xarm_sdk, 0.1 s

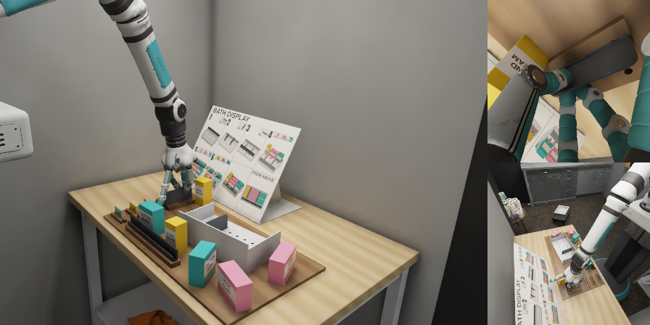R 645 86 59, 18 -2 -98, 11 99 0, 2, tips 0 -9 146, 108 -35 134, 6 6 147, -6 6 148, -109 -36 132. Base. Camera -63 -767 518, 72 62 -32, 67 -74 4
arm.set_servo_cartesian([645.5, 86.0, 58.9, -179.8, 10.2, 173.8])
arm.set_gripper_position(8)
arm.move_thumb(0.0, -8.8, 146.1)
arm.move_index(107.6, -34.9, 134.0)
arm.move_middle(6.2, 6.3, 147.2)
arm.move_ring(-6.1, 6.1, 147.7)
arm.move_little(-109.5, -35.7, 132.3)
base.move(0.0, 0.0, 0.0)

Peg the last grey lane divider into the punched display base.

arm.set_servo_cartesian([645.2, 86.4, 64.8, -179.8, 10.2, 173.8])
arm.set_gripper_position(0)
arm.move_thumb(0.0, -0.6, 141.9)
arm.move_index(101.5, -32.9, 138.0)
arm.move_middle(-0.5, 0.1, 141.9)
arm.move_ring(1.0, -1.0, 141.6)
arm.move_little(-103.5, -33.7, 137.3)
base.move(-0.1, -0.2, 0.0)
